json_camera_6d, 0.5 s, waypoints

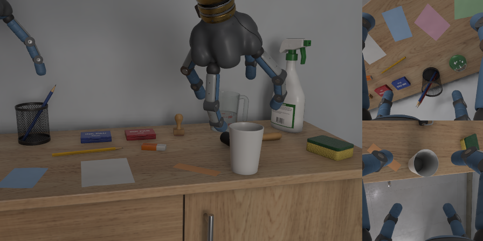R 108 -47 777, 25 72 65, 86 14 -50, 135, tips 0 -79 179, 76 0 179, 0 76 179, -76 0 179. L -408 -101 832, 2 97 24, -87 14 -47, 195, tips 0 110 179, 110 0 179, 0 -110 179, -110 0 179. Camera 329, 1 -97 -26
{"right": {"position": [0.108, -0.047, 0.777], "rotation": [0.449, -0.683, 0.577, 0.857, 0.145, -0.495], "gripper": 0.135, "thumb": [0.000, -0.079, 0.179], "index": [0.076, 0.000, 0.179], "middle": [0.000, 0.076, 0.179], "ring": [-0.076, 0.000, 0.179]}, "left": {"position": [-0.408, -0.101, 0.832], "rotation": [0.485, 0.201, -0.851, -0.874, 0.139, -0.465], "gripper": 0.195, "thumb": [0.000, 0.110, 0.179], "index": [0.110, 0.000, 0.179], "middle": [0.000, -0.110, 0.179], "ring": [-0.110, 0.000, 0.179]}}

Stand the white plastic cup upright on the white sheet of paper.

{"right": {"position": [0.117, -0.022, 0.812], "rotation": [0.448, -0.732, 0.513, 0.839, 0.147, -0.524], "gripper": 0.124, "thumb": [0.000, -0.074, 0.179], "index": [0.075, 0.000, 0.179], "middle": [0.000, 0.075, 0.179], "ring": [-0.075, 0.000, 0.179]}, "left": {"position": [-0.409, -0.101, 0.832], "rotation": [0.485, 0.202, -0.851, -0.874, 0.139, -0.466], "gripper": 0.195, "thumb": [0.000, 0.110, 0.179], "index": [0.110, 0.000, 0.179], "middle": [0.000, -0.110, 0.179], "ring": [-0.110, 0.000, 0.179]}}
